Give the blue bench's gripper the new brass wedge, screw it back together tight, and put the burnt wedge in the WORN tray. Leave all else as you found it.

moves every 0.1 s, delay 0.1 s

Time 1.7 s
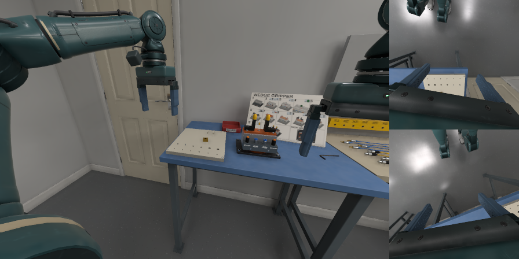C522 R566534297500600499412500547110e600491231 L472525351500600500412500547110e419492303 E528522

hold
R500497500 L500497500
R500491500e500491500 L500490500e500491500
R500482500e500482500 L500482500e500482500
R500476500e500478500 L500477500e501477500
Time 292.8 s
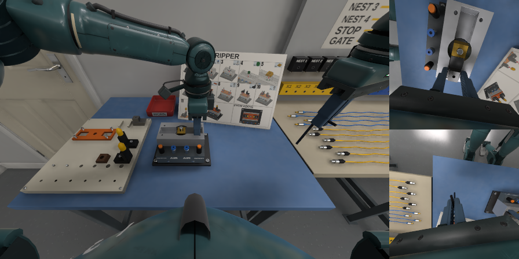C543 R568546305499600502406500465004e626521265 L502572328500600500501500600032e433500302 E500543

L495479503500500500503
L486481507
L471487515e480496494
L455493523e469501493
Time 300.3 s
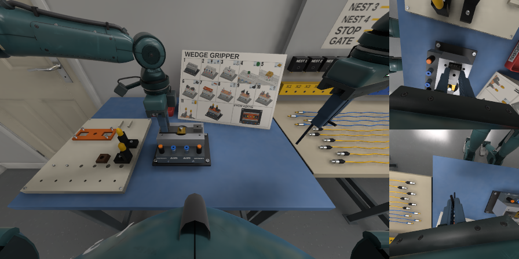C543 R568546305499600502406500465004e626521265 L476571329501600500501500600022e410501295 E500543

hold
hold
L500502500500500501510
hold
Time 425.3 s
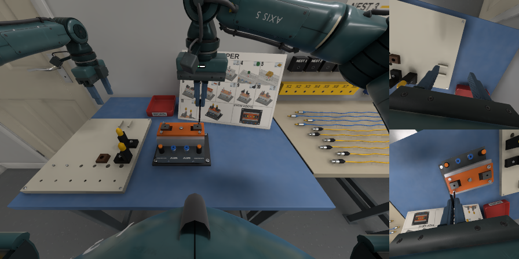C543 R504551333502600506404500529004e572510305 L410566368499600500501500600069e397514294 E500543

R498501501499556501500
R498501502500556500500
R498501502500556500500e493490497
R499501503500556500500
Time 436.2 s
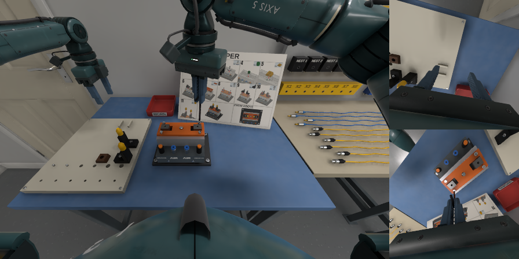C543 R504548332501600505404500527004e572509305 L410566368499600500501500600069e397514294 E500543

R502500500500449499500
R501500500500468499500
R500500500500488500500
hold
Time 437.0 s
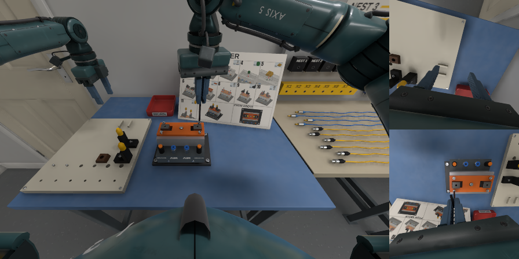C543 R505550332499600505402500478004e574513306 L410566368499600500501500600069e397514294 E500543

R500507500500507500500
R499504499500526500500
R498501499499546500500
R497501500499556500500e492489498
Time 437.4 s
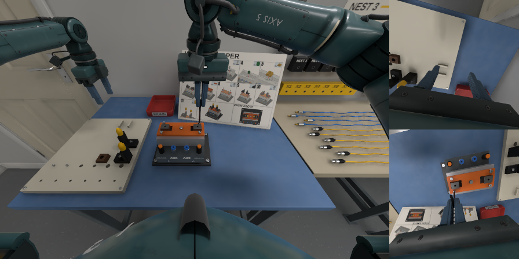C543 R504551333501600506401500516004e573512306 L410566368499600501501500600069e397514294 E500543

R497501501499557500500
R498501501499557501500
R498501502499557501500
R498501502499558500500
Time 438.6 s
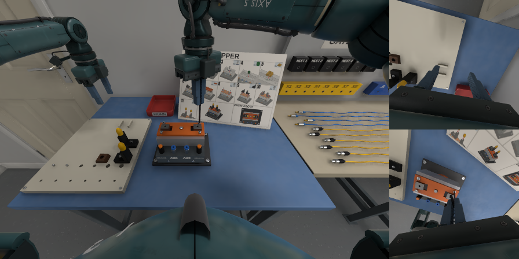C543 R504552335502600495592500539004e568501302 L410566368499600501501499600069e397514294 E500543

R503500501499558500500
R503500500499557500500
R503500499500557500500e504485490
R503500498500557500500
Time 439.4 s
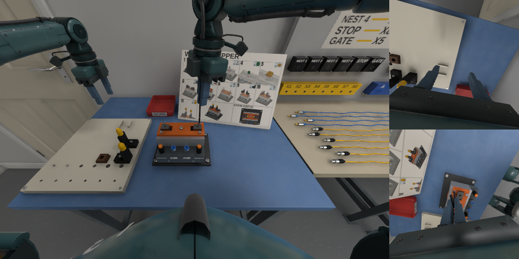C543 R506552334494600499525500403004e571490294 L410566368499600500501500600069e397514294 E500543

R500500497500554500500e492481485
R500500499500535500500
hold
R501500500500503500500
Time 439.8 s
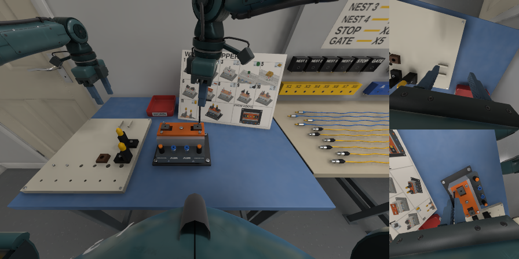C543 R506552334495600501474500403004e569484290 L410566368499600500501500600069e397514294 E500543

hold
L501500498500500500477
R501500500500496500500 L506500490
R501499500500492500500 L513499480
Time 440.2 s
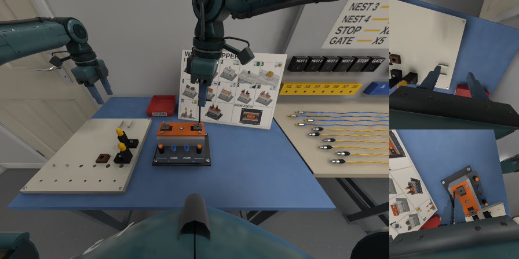C543 R506552334494600501476500403004e569485290 L411566366499600500501500600054e396514293 E500543

R501494500500493500500 L524498466
R502489499500494499500 L531497454e478492475
R508491497501483499500 L534498448e480492474
R516496494501468500500 L535500447499500499500e483495477
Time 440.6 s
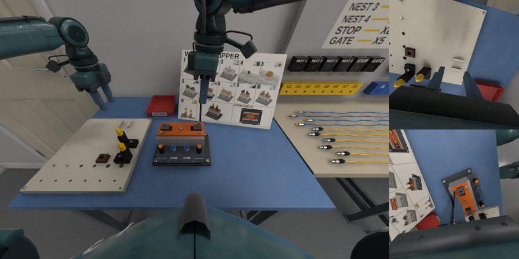C543 R507548333495600501493500400004e571485290 L424565348499600501502499600046e387511282 E500543

R528497491500461500500 L533503451e487498483
R536496487500460500500 L528507458e491500488
R544496483500460499500 L518512473
R549496481500460499500 L509514487
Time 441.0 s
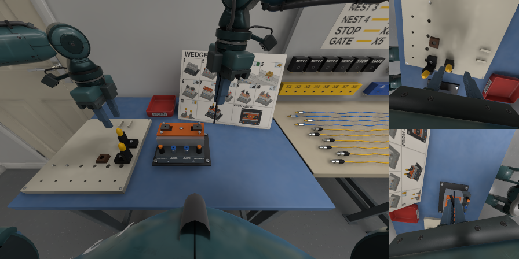C543 R522547328495600498550501413004e587490287 L435568331500600501502499600046e382511277 E500543

R550496480499460499500 L503509496
R550496479499460499500 L501503499
R547497480500460499500e538517478
R543497482500460499500e532516479
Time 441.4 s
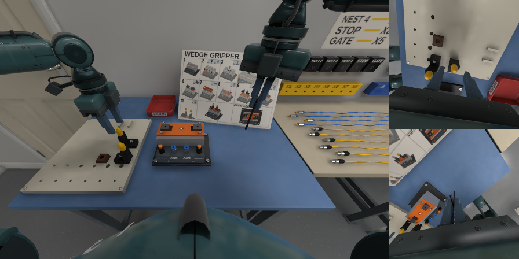C543 R543545319497600495590501457004e606497278 L436570330500600500502500600046e382512277 E500543

R538497483500459499500e527516481
R534499485499459499500
R530500487499460499500
R526500488500460500500
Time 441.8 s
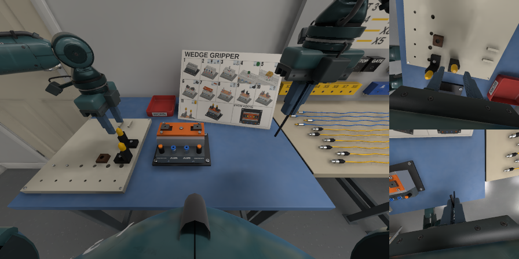C543 R559545312501600494599500517004e617505271 L436570330500600500502500600046e382512277 E500543

R521500489500460500500
R517502491500460499500e510510490
R510504494500460499500e507507493
R505505495500462499500e505507497
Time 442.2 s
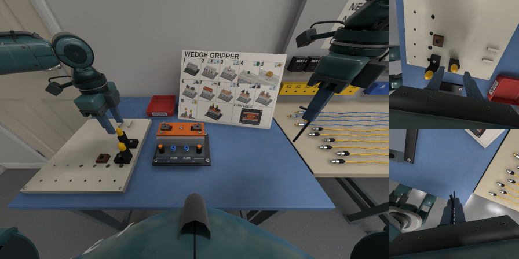C543 R566546308504600496571500570004e622510266 L436570330500600500502500600046e382512277 E500543

R502504498499476500500
R501502500
R500500500500499500500 L500501500
hold
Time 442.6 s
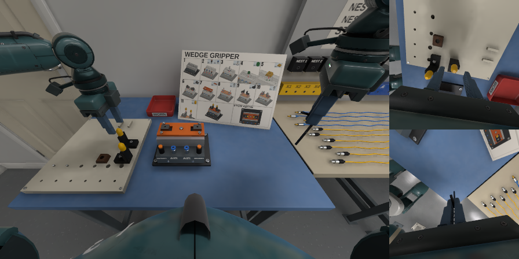C543 R567547307505600496555500584004e622512266 L436571330500600500502500600046e382512277 E500543

L500502500
L500509500
L500517500
L500524500
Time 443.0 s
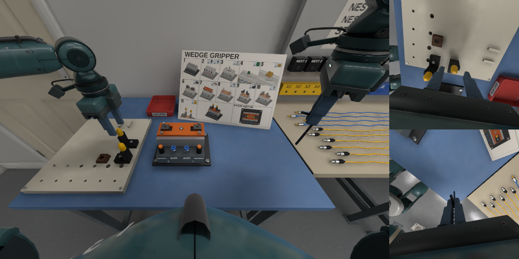C543 R567547307505600497555500583004e622512266 L436575330500600500502500600046e382514277 E500543

L501527501
L500526500
L500523500e500505502
L500518500
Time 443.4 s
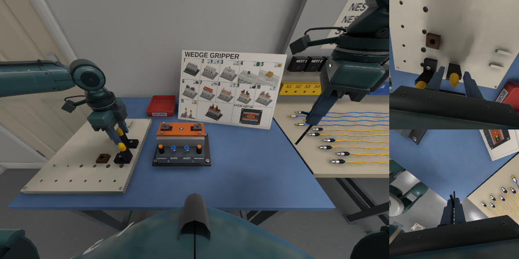C543 R567547307505600497555500583004e622512266 L436586330500600500502500600046e382517279 E500543

R500500500 L500512500
L500506500
hold
hold
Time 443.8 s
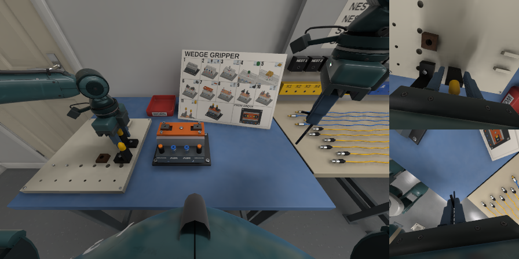C543 R567547307505600497555500583004e622511266 L436589330500600500502500600046e382518280 E500543

L500500500500500500460
L500500500500500500460
L500500500500500500460
L500500500500500500465
hold
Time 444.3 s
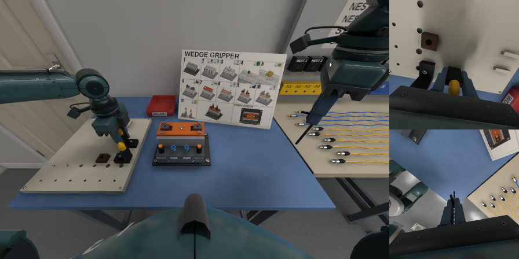C543 R567547307505600497555500583004e622511266 L436589330500600500502500600032e382518280 E500543

hold
L500499500
L500493500
L500487500
L500489500
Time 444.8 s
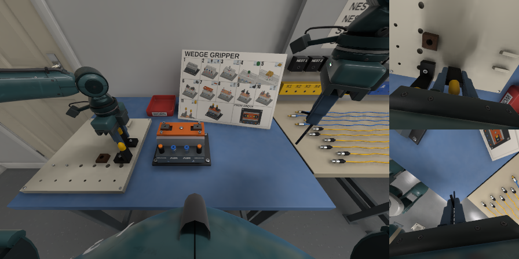C543 R567547307505600497555500583004e622511266 L436586330500600500502500600031e382517279 E500543

hold
hold
hold
L505491500
L512480499
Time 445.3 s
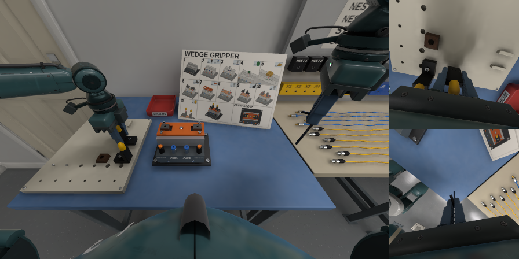C543 R567547307505600497555500583004e622511266 L436585330500600500502500600031e382516279 E500543

L523468499
L533461499501500499500e518477510
L542461498e523474513
L548465498501499498500e528477516
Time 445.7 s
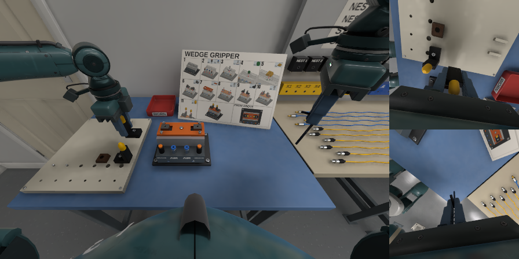C543 R567547307505600497555500583004e622511266 L447570329501600501501499600031e390508283 E500543

L553473499502500498500e532480518
L556479499502500497500e536481518
L558485498502500497500
L558491498502500497500
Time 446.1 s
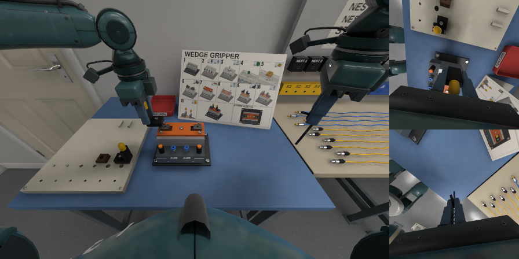C543 R567547307505600497555500583004e622511266 L471559329503600504501496600031e405500292 E500543

L554498498502500497500e539492516
L546504499502500498500e535494513
L531508499502500498500
L517511500
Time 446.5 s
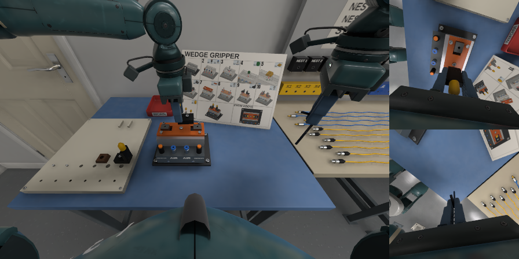C543 R567547307505600497555500583004e622511266 L493559328506600506501494600031e420498298 E500543

L506510500
L501508500
L500504500
hold
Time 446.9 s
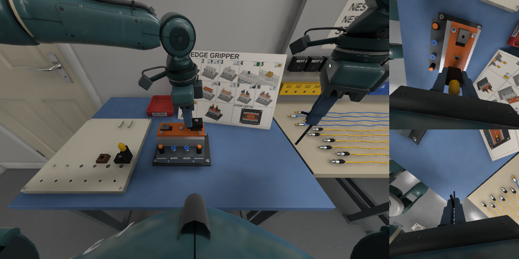C543 R567547307505600497555500583004e622512266 L495564328507599507501493600031e421499299 E500543

hold
hold
L500502500
L500504500
L501504501
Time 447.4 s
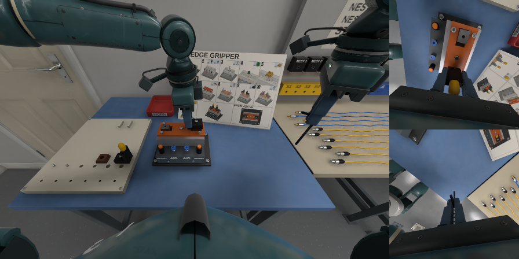C543 R567547307505600497555500583004e622512266 L495564328507599507501493600031e421499299 E500543

L502502501
L502501502
L502501502500500501500
L501501501498500503500
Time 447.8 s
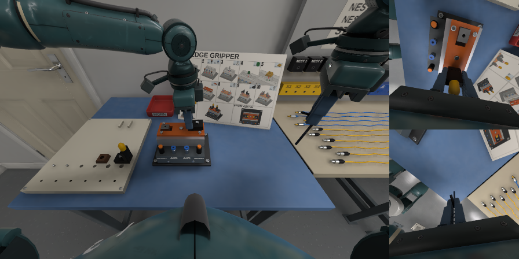C543 R567547307505600497555500583004e622512266 L496565328507600507501493600031e422500300 E500543

L501501501496500504500
L500501500496500504500
L500502500497500504500
hold
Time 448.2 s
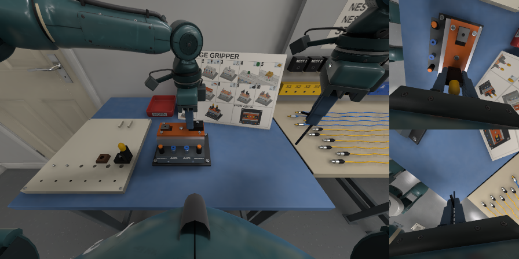C543 R567547307505600497555500583004e622512266 L496566328501600502501498600031e426500301 E500543

hold
hold
L499501500499500500512
hold
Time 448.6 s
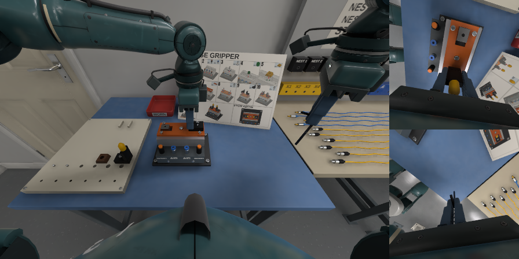C543 R567547307505600497555500583004e622512266 L496566329500600500501500600032e427501301 E500543

hold
hold
L500498499
L500489499
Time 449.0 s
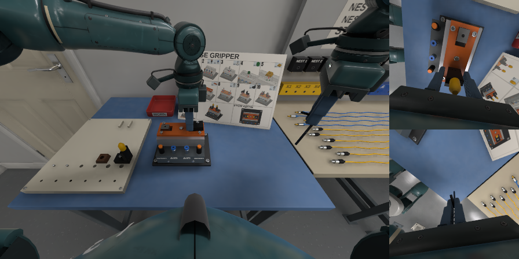C543 R567547307505600497555500583004e622512266 L496566328500600500501500600043e427501301 E500543

L500479500e502489494
L500471500
L498467499500500500503
L486468496
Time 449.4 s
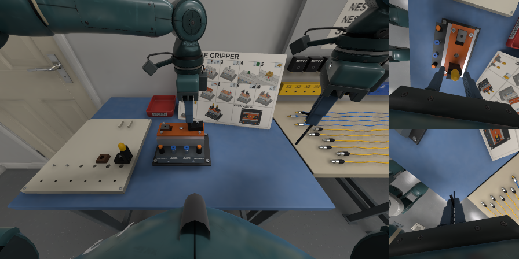C543 R567547307505600497555500583004e622512266 L496555328500600500501500600044e427496299 E500543

L471474492
L455487487e460495481
L445500484e450501477
L442510483e447510475
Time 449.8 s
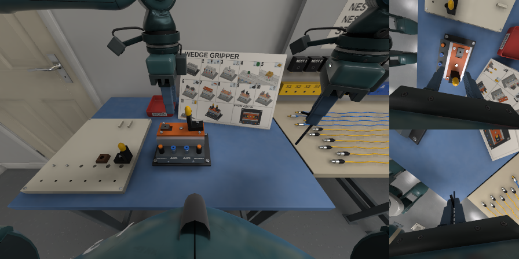C543 R567547307505600497555500583004e622512266 L478548323500600500501500600046e410494291 E500543

L442517484e448517474
L444523484e451522473
L447529485e455525473
L455533487
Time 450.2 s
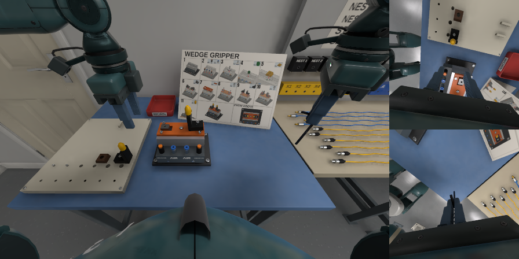C543 R567547307505600497555500583004e622512266 L454557317501600500501500600046e388503279 E500543

L465534490
L480529494500500501500
L492522498
L498512500
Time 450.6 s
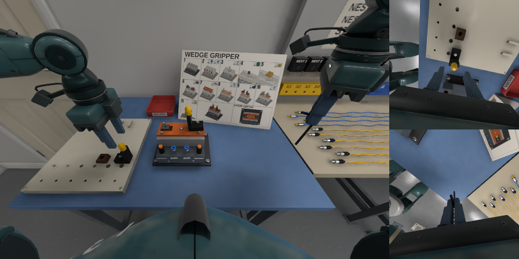C543 R567547307505600497555500583004e623512266 L444570314500600500501500600046e380512274 E500543

hold
hold
hold
L501508500
L501518500
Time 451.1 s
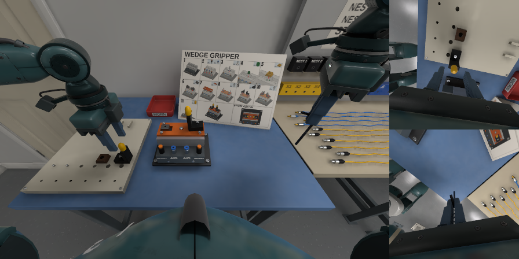C543 R567547307505600497555500583004e622512266 L444571314500600500501500600046e380513274 E500543

L501525500e501505504
L500527500
L500524500
L500522500
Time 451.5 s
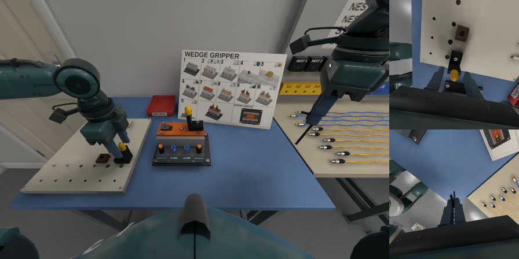C543 R567547307505600497555500583004e622511266 L444582314500600500501500600046e380516276 E500543

L500517500
L500512500
L500506500
hold
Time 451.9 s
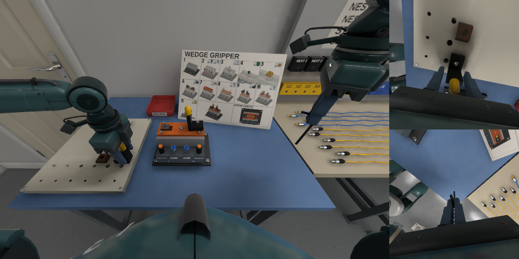C543 R567547307505600497555500583004e622511266 L444588313500600500501500600046e380518277 E500543

hold
L500500500500500500460
L500500500500500500460
L500500500500500500460
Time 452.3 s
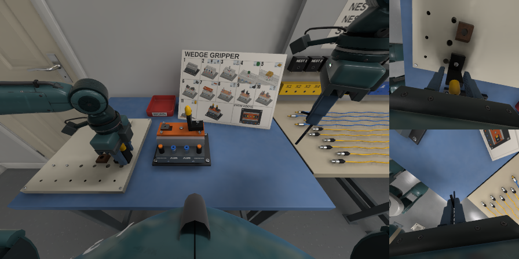C543 R567547307505600497555500583004e622511266 L444588313500600500501500600036e380518277 E500543

L500500500500500500464
hold
hold
L500499500
L500493500
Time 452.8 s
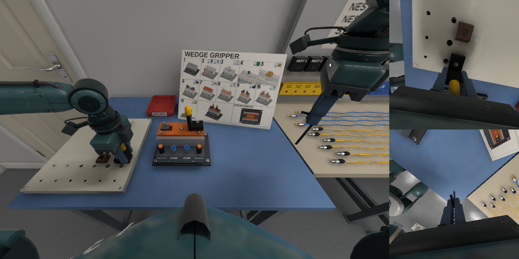C543 R567547307505600497555500583004e622511266 L444588313500600500501500600031e380518277 E500543

L500487500
L500489500
hold
hold
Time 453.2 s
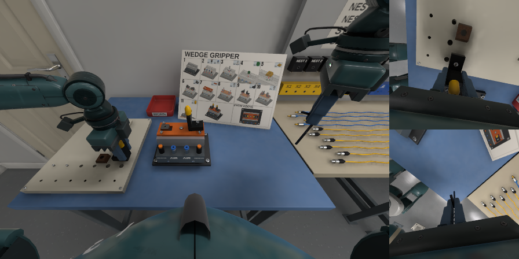C543 R567547307505600497555500583004e622511266 L444585313500600500501500600031e380517276 E500543

hold
L506489502
L513478505e511485508
L525466510501500501500e521476515
L537460514501500502500e532472523
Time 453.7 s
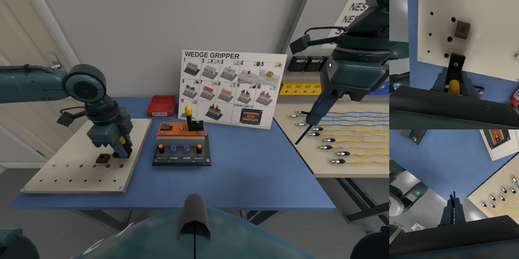C543 R567547307505600497555500583004e623512266 L448579315500600500501500600031e385511280 E500543

L546461516502500502500e542471527
L551467518503500502500e548473527
L551476519503500503500e551479526
L548485518503500503500e549485522
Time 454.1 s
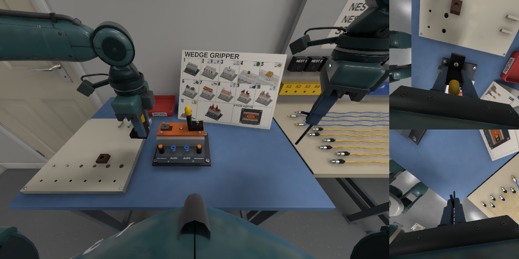C543 R567547307505600497555500583004e622511266 L468563323496600504501496600031e405500292 E500543

L536495514503499502500e537492515
L522503509e524498510
L510507505501500500500
L503507502
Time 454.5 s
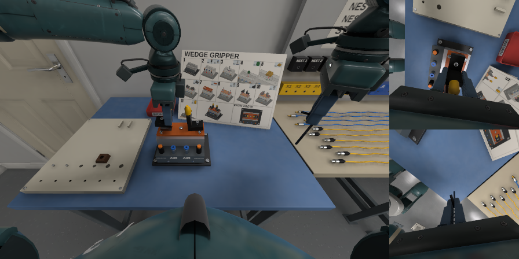C543 R567547307505600497555500583004e622511266 L482561328493600507501493600031e417498297 E500543

L500504500
hold
L499500500
hold
hold
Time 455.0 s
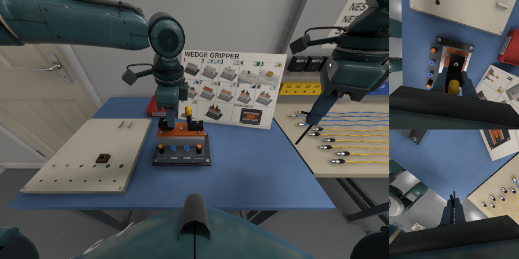C543 R567547307505600497555500583004e622511266 L482563328493600507501493600031e417498297 E500543

hold
L500502500
L499505500
L499504500
L499502501
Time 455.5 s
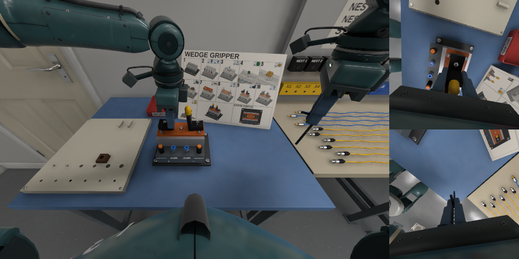C543 R567547307505600497555500583004e622512266 L482564328493599507501493600031e417499297 E500543

L498501502
L498501502
L498502502498500498500
L499501501496500496500
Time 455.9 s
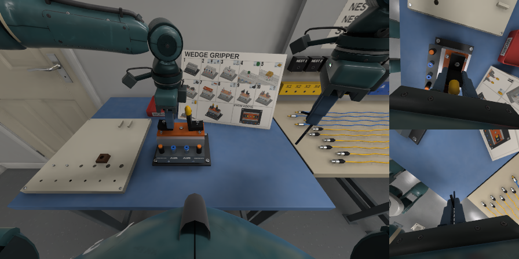C543 R567547307505600497555500583004e622512266 L481565329494600505501495600031e416500298 E500543

L500502501496500495500
L501502500497500496500
L501501500498500498500
hold
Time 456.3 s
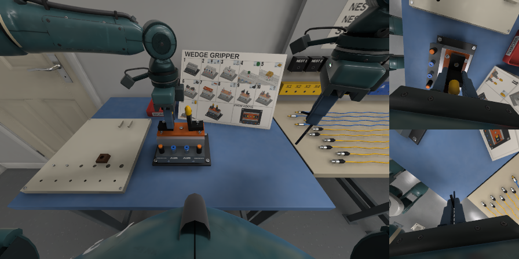C543 R567547307505600497555500583004e622512266 L482566329499600500501500600031e414502298 E500543

hold
L500501500500500500512
hold
hold
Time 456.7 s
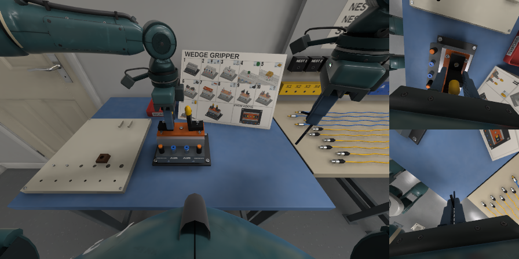C543 R567547307505600497555500583004e622512266 L481566329499600500501500600043e414503298 E500543

hold
L500494499
L500483499
R495499498500492500500 L500473500
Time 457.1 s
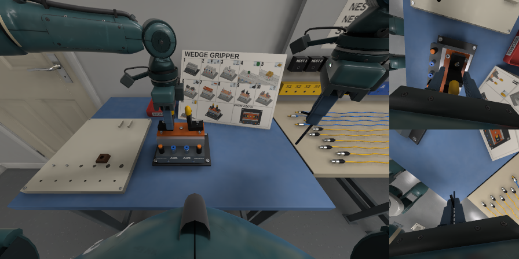C543 R567547307505600497555500583004e622511266 L482563329499600500501500600043e413502297 E500543

R486498496500479500500 L500467500e503485492
R473497494500470500500 L500466500
R462496494500467500500 L500469499
R453496496500466500500e473481526 L492476504
